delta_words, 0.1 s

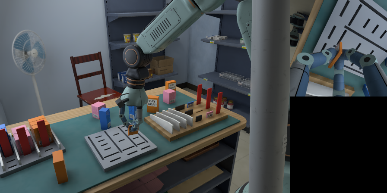R -57 395 653, -12 99 -6, -52 -1 85, 1, tips 0 -12 147, 6 4 146, -6 4 146. Base. Camera 1378, -1 40 92, 100 3 0

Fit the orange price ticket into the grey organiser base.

R left 38 down 6 near 34 tipnear 1 tipleft 1 open 4t500518490i486486489m514485488 B500500500
